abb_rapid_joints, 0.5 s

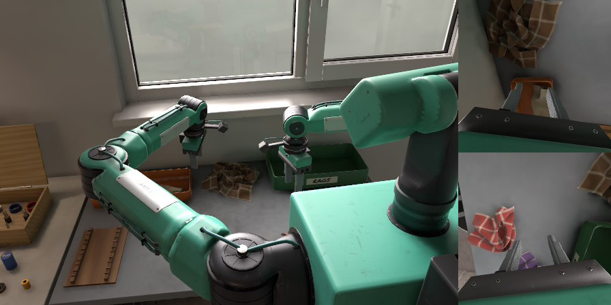R joints 96 15 -98 91 96 -84 -27, 572 18 143, -1 0 -100, 98 22 -1, 50. L joints 94 41 -96 77 85 -76 -73, 753 294 156, 25 0 -97, -91 35 -23, 47. Torso joints 576. Base. Camera -316 307 829, 85 -10 -52, -14 -99 -4
T_ROB_R: MoveAbsJ [95.9,15.0,-97.9,91.5,96.1,-83.7,-26.8], vmax, fine, tool0;
T_ROB_R: g_MoveTo 50.0;
T_ROB_L: MoveAbsJ [94.3,40.5,-96.3,77.0,85.1,-75.9,-73.1], vmax, fine, tool0;
T_ROB_L: g_MoveTo 46.5;
Set_torso [576.1];
Set_base [0.0,0.0,0.0];

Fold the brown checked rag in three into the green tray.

T_ROB_R: MoveAbsJ [90.7,2.1,-98.1,69.2,93.8,-82.6,-46.3], vmax, fine, tool0;
T_ROB_L: MoveAbsJ [91.6,38.4,-99.1,74.7,84.1,-71.2,-84.7], vmax, fine, tool0;
Set_torso [581.2];
Set_base [0.0,-0.2,0.0];
